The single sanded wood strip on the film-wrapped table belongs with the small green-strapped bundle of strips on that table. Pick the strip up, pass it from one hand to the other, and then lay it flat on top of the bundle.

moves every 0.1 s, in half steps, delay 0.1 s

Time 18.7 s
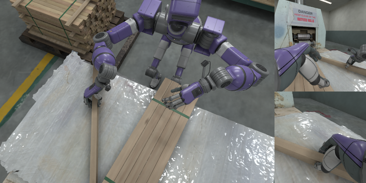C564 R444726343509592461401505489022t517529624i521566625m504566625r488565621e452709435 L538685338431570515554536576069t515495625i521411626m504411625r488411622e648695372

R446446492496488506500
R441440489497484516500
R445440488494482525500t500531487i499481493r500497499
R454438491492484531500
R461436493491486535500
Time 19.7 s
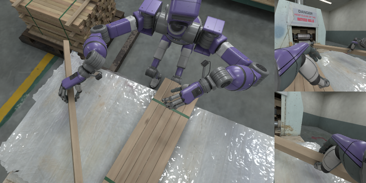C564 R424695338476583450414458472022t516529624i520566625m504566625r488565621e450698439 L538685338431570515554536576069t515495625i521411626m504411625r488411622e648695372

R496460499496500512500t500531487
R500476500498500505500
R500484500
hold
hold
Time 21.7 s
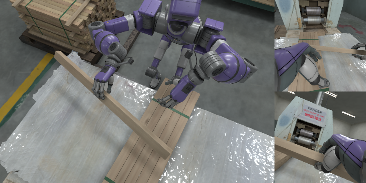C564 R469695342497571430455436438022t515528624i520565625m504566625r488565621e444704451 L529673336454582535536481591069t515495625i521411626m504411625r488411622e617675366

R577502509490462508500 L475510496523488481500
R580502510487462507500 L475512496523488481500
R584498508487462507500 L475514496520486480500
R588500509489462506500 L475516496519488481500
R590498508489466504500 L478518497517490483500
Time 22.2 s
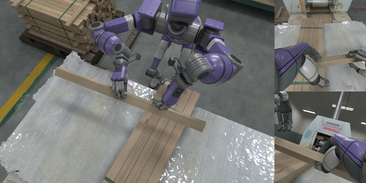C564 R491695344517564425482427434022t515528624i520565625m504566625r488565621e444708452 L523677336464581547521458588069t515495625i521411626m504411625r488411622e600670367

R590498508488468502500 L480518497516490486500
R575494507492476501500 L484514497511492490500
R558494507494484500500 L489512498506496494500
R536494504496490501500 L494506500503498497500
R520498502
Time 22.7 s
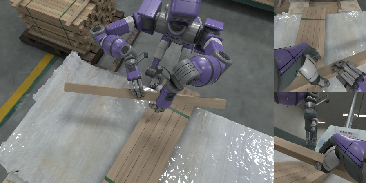C564 R510695345530559425496423437022t515528624i520565625m504566625r488566621e446711447 L520680335468579553512448585069t515495625i521411626m504411625r488411622e590669369

hold
R503498501
Rt501531487i501483494m500491496r500497499
hold
L500502500
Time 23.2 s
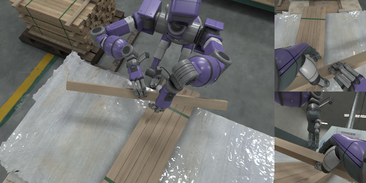C564 R511695345530559426496423437022t514528624i522565625m504565625r488566621e446711446 L519680335468579552512448585069t515495625i521411626m504411625r488411622e590669369

L499510503
Ri498485495 L498520505503500501500
L495534510503498503500
L491546516503496503500
L488550521503498501500
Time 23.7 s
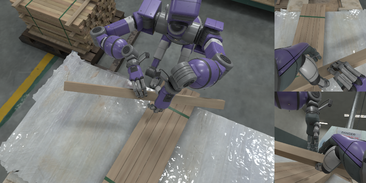C564 R511695345531560426496423437022t513528624i522564625m504566625r487567621e446711446 L518687338466578553511447584069t515495625i521411626m504411625r488411622e594674366

R499498503499500498500t504532488 L488544521t500498500m500503500r500503500
L490534519t500493500i500506500m500508500r500508500e514514493
L492522513t500489500i500510500m500512500r500512500
R500496500t505532487 Lt500489500i500509500m500512500r500512500
R500498500 L499504503t500490500i500510500m500512500r500512500
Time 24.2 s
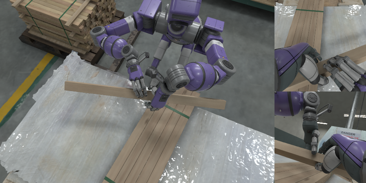C564 R510694345531559426496423437022t513528624i522564625m504565625r487566621e446711447 L516695341466577554511447584046t515484625i521421626m504425625r488424622e597678364

Lt500491500i500512500m500512500r500512500
Lt500497500i500507500m500505500r500505500
Lt500502499i500508499m500499499r500499500
Lt500486497i500507498m500504498r500502499
Lt501473493i500513496m500508497r500504499
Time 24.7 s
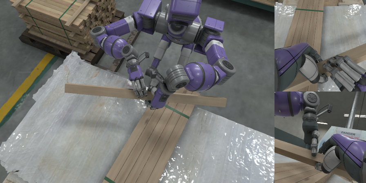C564 R511694345531559426496423437022t514528624i522564625m504565625r487566621e446711447 L516695341466577554511447584038t515482624i521429626m504429625r487429622e597678364

Lt503463489i499519494m500512497r500505499
Rt505532487 Lt503465489
Lr501505499
Lr501505499
Li500520494m501511496
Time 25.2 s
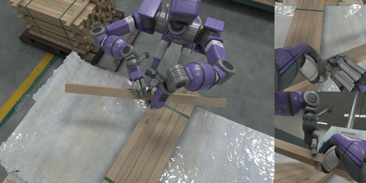C564 R510694345531559426496423437022t514528624i522564625m504565625r487566621e446711447 L516695341466577554512447584036t516481624i521429625m504430625r488430622e597678364

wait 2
R500500500t503517495i500492498m500496498r500498500
Rt500501500i500499500m500499500r500500501 L500498500501498502500
Rt500499500i500501500m500501500r500501500
R501498502t500499500i500502500m500502500r500502499 L500498500501498504500
R495490515t500499500i500502500m500503500r500503499 L500498500499496504500
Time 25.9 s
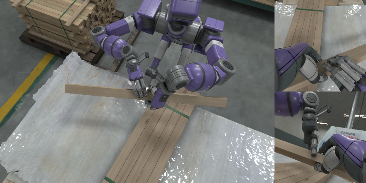C564 R510694346531559426496423437027t514524624i522566625m504567625r487567621e446711447 L516695341464576554511446584036t516480624i521429625m504430625r488430622e598678364

R485480529t500499500i500503500m500503500r500504500 L502498499500496506500
R470466547t501492499i500508500m500508500r500508501 L502496499499498504500
R455458558503500501500t501487499i499514500m500513500r500513501 L503496497496496501500
R439454566508502499500t501486500i499515500m500514500r500513500 L505496490492494501500
R428454566514502497500 L507496483487490500500
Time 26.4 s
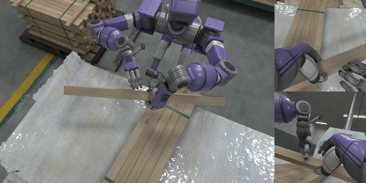C564 R501686357530561426495424435052t515513624i521580625m504580625r487581622e441704461 L516695340461577550510449585036t516481624i521429625m504430625r488431622e600679364

R422458562520504497500 L509500471481484500500
R416462557524506496500t500499500 L511502464475480501500t500466489r500505499
R414466556528508494500r500501500 L514506461472476499500
R413468554530506494500 L511508460471476497500
R412472550528506494500e502480535 L511512458471476496500e506500500
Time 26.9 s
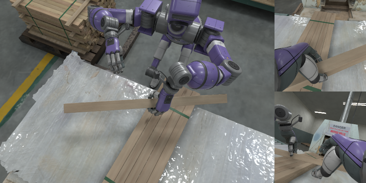C564 R479677373530574439488440421061t515509624i521584625m504584625r487585621e440696479 L518697330455586525493469595036t516481624i521429625m504430625r487431622e605678364

R413474548526506495500 L511514460471476496500e507492502
R416476545524504496500 L511514460470474494500
R423480540520504497500 L511510460470476494500
R442488527512504498500 L507508461472478493500
R462492518506502500500 L506506464476480492500
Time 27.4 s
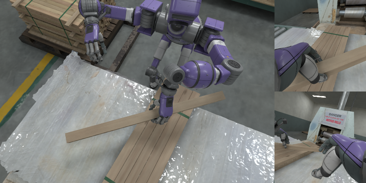C564 R458671384531583453483456412061t515509624i521584625m504584625r487585621e440693484 L521701317459591489469497595036t515481624i521430625m504430625r487431622e605677364

R480496509 L505502473480484492500
L504500482485488495500
L504498488490492497500
L502498493495496498500
L501498497497498499500
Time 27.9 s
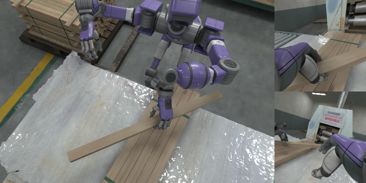C564 R457671385530583453483457412061t515509624i521584625m504584625r487585621e440693484 L522702313465591477462508592036t515481624i521430625m504430625r487431622e602677364

hold
L501496502
hold
hold
hold
hold
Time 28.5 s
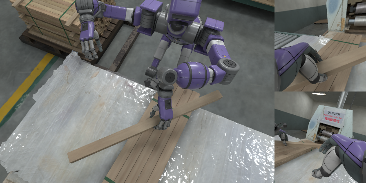C564 R457671385530583453483457412061t515509624i521584625m504584625r487585621e440693484 L522702313465591477462508592036t515481624i521430625m504430625r487431622e602676364

L501494502
hold
hold
hold
L501498497500498500500
L500500494500496500500
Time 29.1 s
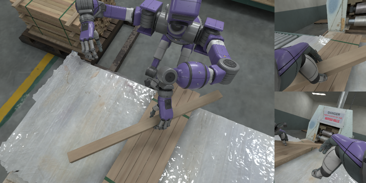C564 R457671385530583453483457412061t515509624i521584625m504584625r487585621e440693484 L522701313465591477461508592036t515481624i521430625m504430625r487431622e601676364

L501506485500490500500
L500508477500482500500
L499512468502474499500
L497512463502470499500i499518495r501506498
L496512459502466499500
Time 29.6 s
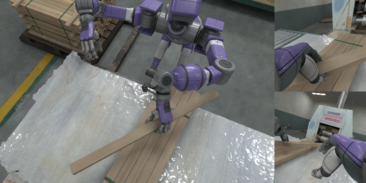C564 R457671385530583453483457412061t515509624i521584625m504584625r487585621e440693484 L522705306470591473446507584036t515481624i521430625m504430625r487430622e593678365

L496510459500464500500e427502515
L495508463500462500500
L495508468498462501500
R501498502 L495514474498462501500
L496520482498466501500
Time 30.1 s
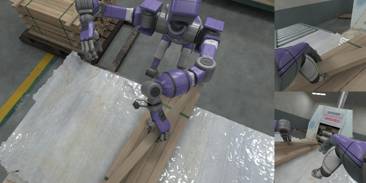C564 R457671385530583453483457412061t515509624i521584625m504584625r487585621e440693484 L521708296480592465422507562036t515481624i520430625m504430625r488431621e572681371

L497532491498476501500
L499538496497488499500
L502538499
L502528499
L500514500500500500500
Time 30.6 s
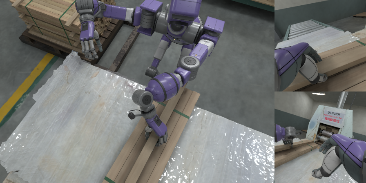C564 R457671385530583453483457412061t515509624i521584625m504584625r487585621e440693484 L521717295485591462415507552036t515481624i520430625m504430625r488431621e565687373

L498506501
hold
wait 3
L500504500
L500506500
hold
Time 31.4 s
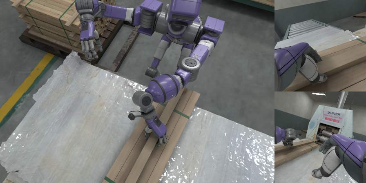C564 R457671385530583453483456412061t515509624i521584625m504584625r487585621e440693484 L521718295485591462415507552036t515481624i520430625m504430625r488431621e565687373

hold
Lt500477494i500512497m500507498r500503499
L499504498t500494499i500503499m500502499r500501500
Lt500501500i500499500m500499500r500499500
L500500500t500501500i500498500m500498500r500498500
L505484507t500501500i500498500m500498500r500498500
L512462517t500502500i500498500m500498500r500497500
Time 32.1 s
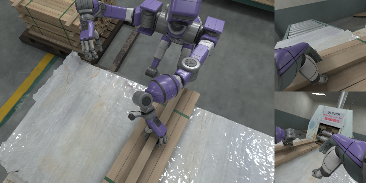C564 R457671385530583453483457412061t515509624i521584625m504584625r487585621e440693484 L521717295485592463415507552041t515484624i520427625m504428625r488429621e565687373

Re502500499 L525434527t500505500i500494500m500494500r500493500e554452485
L538418535501504502500t500510499i500489500m500489500r500488500e572440483
R500500500 L554414538501514502500t500512500i500485500m500484500r500485500
L568416537502524499500t500512500i500485500m500485500r500484500
L580426535502528499500
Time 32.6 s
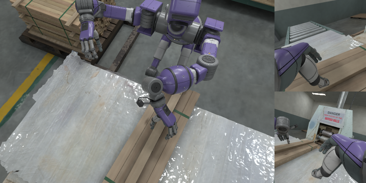C564 R457671385530583453483456412061t515509624i521584625m504584625r487585621e440693484 L532698304481591464420507559071t515497624i520411626m504411625r488411622e587674368

L581436531502528499500t500503500
L566454523500520500500
L548470515500512500500
L526486508e532488506
Le510492505
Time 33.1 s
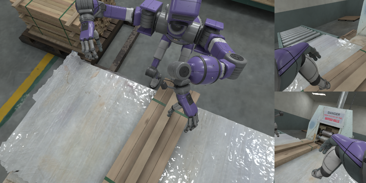C564 R457671385530583453483456412061t515509624i521584625m504584625r487585621e440693484 L547687309476591467430507571078t515500624i520406626m504407625r488406621e608669367

hold
hold
hold
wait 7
L500498500
hold
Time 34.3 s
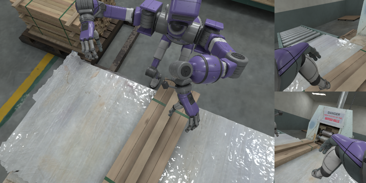C564 R457671385530583453483456412061t515509624i521584625m504584625r487585621e440693484 L547687309476591467430507571078t515500624i520406626m504407625r488406621e608669368

hold
hold
hold
hold
hold
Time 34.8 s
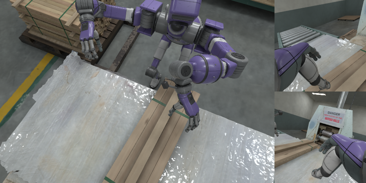C564 R457671385530583453483456412061t515509624i521584625m504584625r487585621e440693484 L547687309476591467430507571078t515500624i520406626m504407625r488406621e608669368

hold
hold
hold
hold
hold
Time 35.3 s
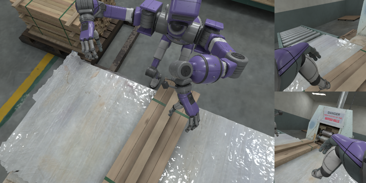C564 R457671385530583453483456412061t515509624i521584625m504584625r487585621e440693484 L547687309476591467430507571078t515500624i520406626m504407625r488406621e608669368

done
